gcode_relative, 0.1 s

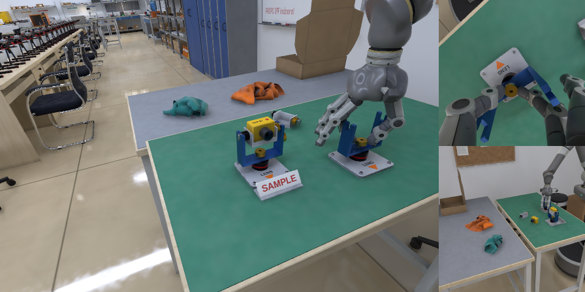R 482 24 69, 0 0 -100, 44 90 0, 21, tips 0 -25 175, 30 96 176, 0 20 178, -30 96 176. Camera 29 431 384, 85 -10 -52, -16 -98 -8

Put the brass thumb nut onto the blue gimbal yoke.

G91 G1 X0.4 Y-0.1 Z0.0 A0.0 B0.0 C-10.5 S6.4
